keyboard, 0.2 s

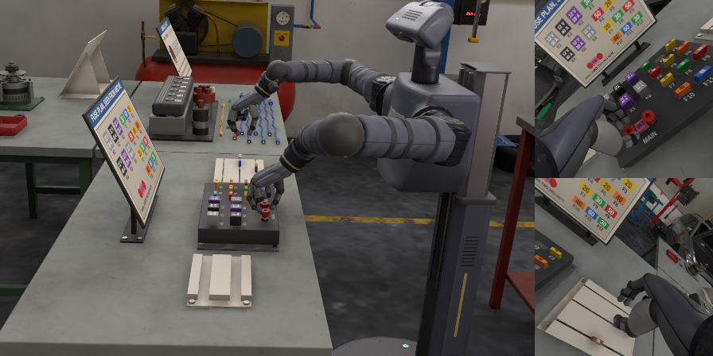R -50 590 2010, 1 100 0, -100 1 -5, 22, tips 14 28 124, 24 65 125, 6 65 125, -10 40 66, -22 39 60. L 25 665 1570, 0 100 1, 100 0 -6, 19, tips 29 -30 123, 23 -67 126, 5 -61 125, -10 -43 56, -22 -42 51. Base. Camera 1554, 2 35 94, 100 -5 0

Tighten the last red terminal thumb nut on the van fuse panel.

R> a8 f18 w39 L> r26 s3 z19 thumb -10 7 1 index 1 -4 0 middle 1 -13 0 ring 0 1 4 little -1 0 2
